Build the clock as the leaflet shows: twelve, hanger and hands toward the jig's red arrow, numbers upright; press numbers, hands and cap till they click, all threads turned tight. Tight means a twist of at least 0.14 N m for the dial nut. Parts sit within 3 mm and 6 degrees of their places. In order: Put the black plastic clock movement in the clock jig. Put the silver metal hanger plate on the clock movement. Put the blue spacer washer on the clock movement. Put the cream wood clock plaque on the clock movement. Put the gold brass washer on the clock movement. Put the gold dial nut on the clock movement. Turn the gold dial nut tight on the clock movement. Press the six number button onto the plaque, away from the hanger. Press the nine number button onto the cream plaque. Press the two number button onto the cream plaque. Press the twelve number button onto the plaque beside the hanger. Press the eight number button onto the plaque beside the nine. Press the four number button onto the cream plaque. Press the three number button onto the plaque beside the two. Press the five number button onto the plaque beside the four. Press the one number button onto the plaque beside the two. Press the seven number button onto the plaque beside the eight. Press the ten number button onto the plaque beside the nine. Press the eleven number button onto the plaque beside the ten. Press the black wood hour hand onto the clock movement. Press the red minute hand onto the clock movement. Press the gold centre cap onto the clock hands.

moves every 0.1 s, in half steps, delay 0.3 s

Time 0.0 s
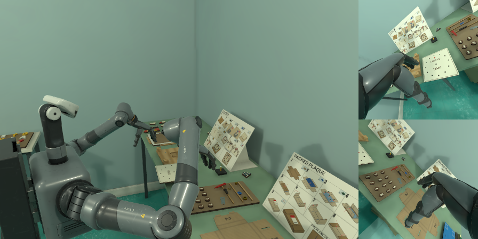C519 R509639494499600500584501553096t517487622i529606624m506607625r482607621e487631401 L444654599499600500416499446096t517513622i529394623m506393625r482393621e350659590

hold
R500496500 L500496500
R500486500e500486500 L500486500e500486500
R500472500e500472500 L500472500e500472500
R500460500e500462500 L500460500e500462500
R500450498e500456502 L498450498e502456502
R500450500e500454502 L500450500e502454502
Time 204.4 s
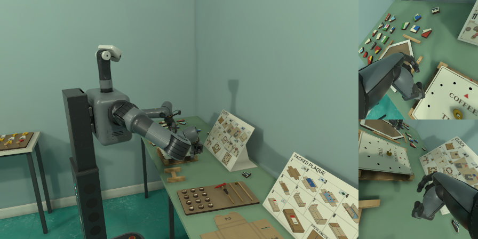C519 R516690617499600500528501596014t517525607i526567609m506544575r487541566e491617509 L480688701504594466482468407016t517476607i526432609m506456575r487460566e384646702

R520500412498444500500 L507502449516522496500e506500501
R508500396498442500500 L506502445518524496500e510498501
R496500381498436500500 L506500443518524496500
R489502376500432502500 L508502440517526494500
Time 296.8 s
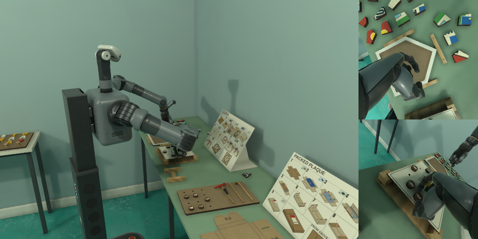C519 R491703652497600502444497583010t516528607i526564608m506545563r486543556e499631548 L475686740541571443528430434015t517475607i526432609m506456574r487460567e387593719

hold
R498506500t501505499i499495498
R498502500t500499500i500499500
Ri500501500
R498500500t500498500i500502500
R500492500t500498500i500502500
R500482500
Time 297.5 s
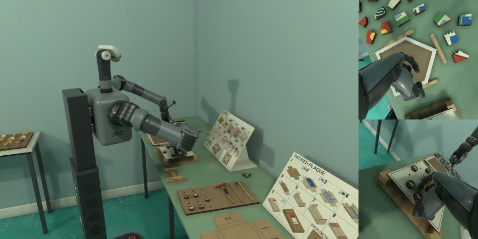C519 R491703652497600502444497583011t516527607i526564609m506545563r486543556e499631548 L475687740541571443528430434015t517475607i526432609m506456574r487460567e387593719

R500464500i500501500e509478495
R499452496i500501500m500499504r500499503
R505454481500494500500i500501500m500500506r500499505
R513464460500486500500t501500501i500501500m500500506r500499505
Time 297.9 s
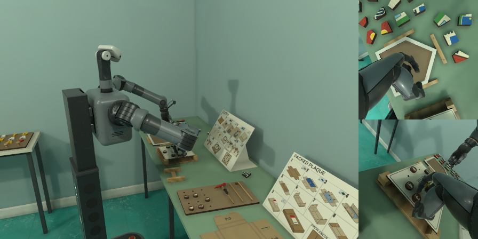C519 R491699653497600502444497583014t516525607i526566609m506545563r486543556e500629547 L475686740541571443528430434015t517475607i526432609m506456574r487460567e387593719

R524480426500476500500m500500506r500499505
R532496395498468498500m500500505r500499505
R536502380498462498500m500499504r500499504
R538502378498460500500r500499503
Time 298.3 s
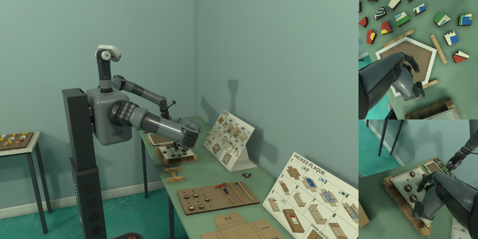C519 R494692644497600502436497577014t517525608i526567609m506545570r487542562e502624540 L475687740541571443528430434015t517475607i526432609m506456574r487460567e387593719

R536502380498460500500m500500502e490474445
R536502382498460500500m500500501e491468451
R536502380498460500500
R536502380498462498500
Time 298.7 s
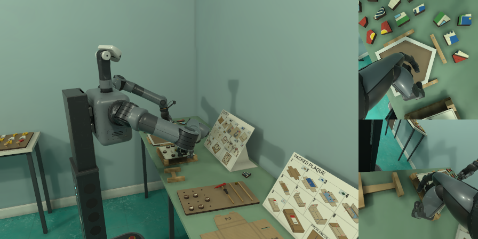C519 R502692618498600502417498556014t517525608i526567609m506544574r487540566e500619526 L475686740541571443528430434015t517475607i526432609m506456574r487460567e387593719

R538502378498462498500
R538502378498460500500
R536502380498460500500
R536502380496460499500e486470470
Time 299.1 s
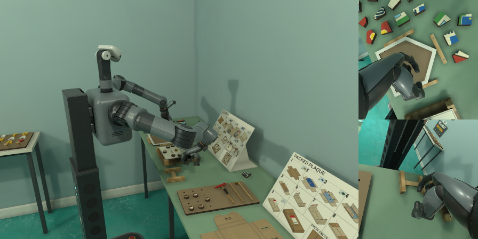C519 R509692592499600501405498530014t517525608i526567609m506544575r487540566e496613515 L475686740541571443528430434015t517475607i526432609m506456574r487460567e387593719

R536502380496462499500
R536502380498462498500
R536510380498458498500
R533520388498458498500
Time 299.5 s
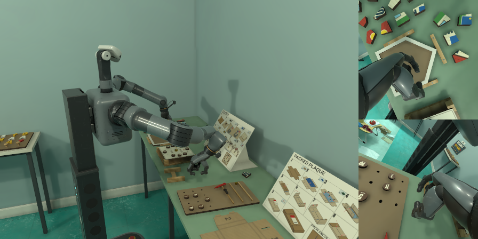C519 R517692566499600501400499501014t517525608i526567609m506544575r487540566e492607508 L475687740541571443528430434015t517475607i526432609m506456574r487460567e387593719

R524544422498474500500
R514566458498490500500
R505566481
R501550494
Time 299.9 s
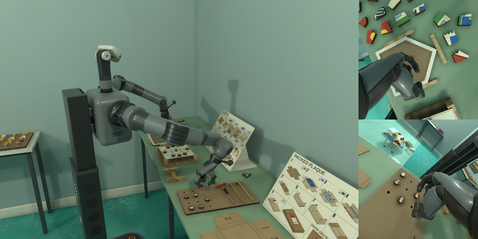C519 R524697544499600501403500475014t517525608i526568609m506544575r487540566e489606504 L475686740541571443528430434015t517475607i526432609m506456574r487460567e387593719

R500526500
R500508500
hold
hold
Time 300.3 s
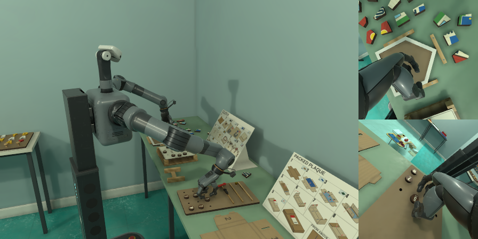C519 R524707542499600500403499474014t517525608i526568609m506544575r487540566e490612506 L475686740541571443528430434015t517475607i526432609m506456574r487460567e387593719

R498508498
R498516498e500500502
R498518500
R500514500
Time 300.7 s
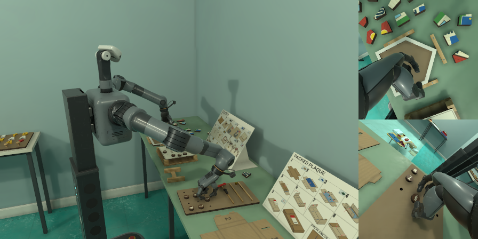C519 R524708542500600500403500474014t517525608i526568609m506544575r487540566e490612506 L475686740541571443528430434015t517475607i526432609m506456574r487460567e387593719

hold
hold
R498500498t500503500i500498500
R498498498t500505500i499496500
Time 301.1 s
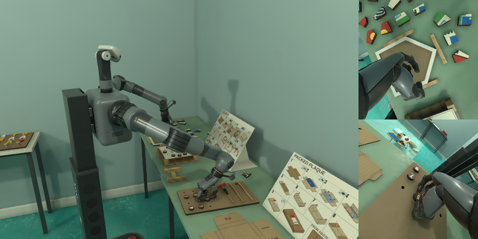C519 R524711542500600500403500474014t517525608i526567609m506544575r487540566e491613507 L475686740541571443528430434015t517475607i526432609m506456574r487460567e387593719

Rt501500500
Rt500499500i499495500
Rt501501499i500499499
R500498500t500505499i500498499m500500498r500500499
R500492500t501507498i500497498m500500497r500500497
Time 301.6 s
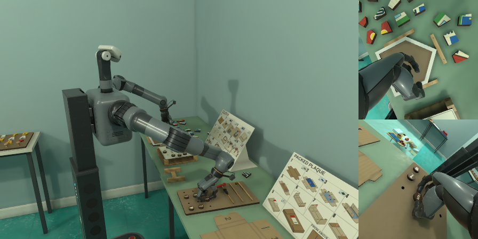C519 R524711542500600500403500474012t517526608i526564609m506544575r487540566e491613507 L475686740541571443528430434015t517475607i526432609m506456574r487460567e387593719

R500484500i500496498
R500468500t501507498i500494498m500500497r500500497
R496450503m500500497r500500497
R490430517m500500497
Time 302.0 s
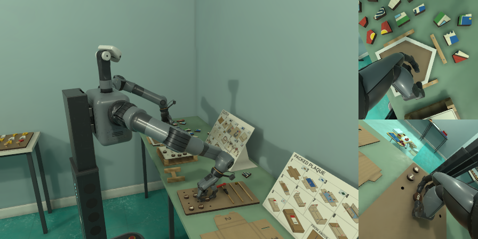C519 R524710542500600500403500474010t517527607i526564609m506544573r487540565e490612506 L475686740541571443528430434015t517475607i526432609m506456574r487460567e387593719

R481420541m500500497r500500497
R468442575m500500497r500500497
R454476603e520508526
R447494616500498502500m500500497r500501498e528526541
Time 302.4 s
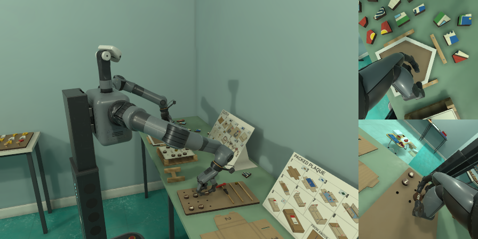C519 R523697544500600500403500474010t517528608i525564609m506544569r487540561e489605503 L475686740541571443528430434015t517475607i526432609m506456574r487460567e387593719

R446500619e529532547
R444502619
R445500617500498502500m500501498r500501499
R445500617
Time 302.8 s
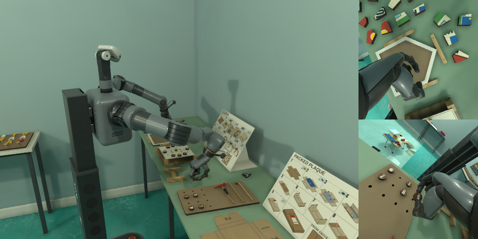C519 R513692566500600500404499473009t517528608i525564609m506544566r487541558e494609511 L475686740541571443528430434015t517475607i526432609m506456574r487460567e387593719

R445500617
R447500616e522530584
R446500619500498502500
R445498617
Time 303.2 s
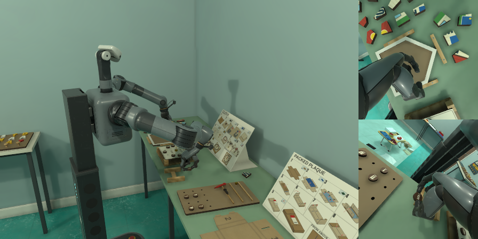C519 R501692592499600499404499472010t517528608i525564609m506545564r487542557e500618526 L475686740541571443528430434015t517475607i526432609m506456574r487460567e387593719

R445498617502498502500
R445500617502498502500
R447500616
R447500616e479508612
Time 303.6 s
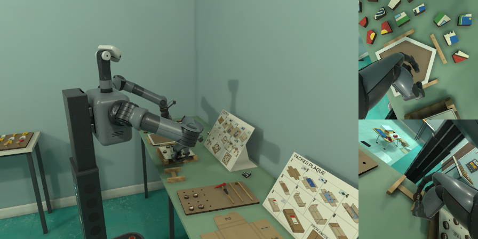C519 R489692618498600498404498471010t517528608i525564609m506545563r487542557e502625548 L475686740541571443528430434015t517475607i526432609m506456574r487460567e387593719

R447502612502498502500e471502611
R455514595
R466528573
R483538541502500500500
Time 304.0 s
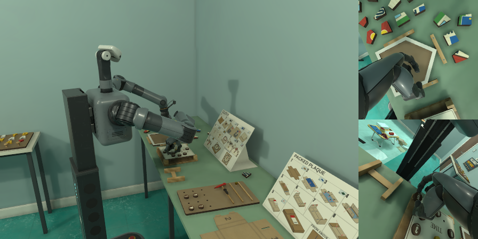C519 R477692643497600498405497470010t517528608i525564609m506545563r487542557e498627572 L475686740541571443528430434015t517475607i526432609m506456574r487460567e387593719

R496540513
R502526500
hold
R502502500
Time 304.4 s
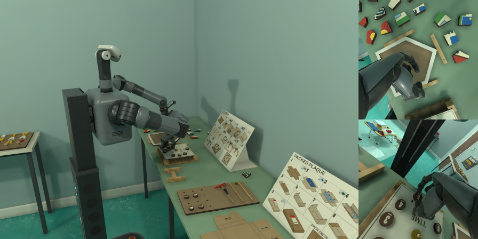C519 R471698657497600498405496469010t517528608i525564609m506545563r487542557e491630584 L475687740541571443528430434015t517475607i526432609m506456574r487460567e387593719

R500500500
R500500500i500493497r500501499
R500506498t502508497i500491496
R500510498500502500500
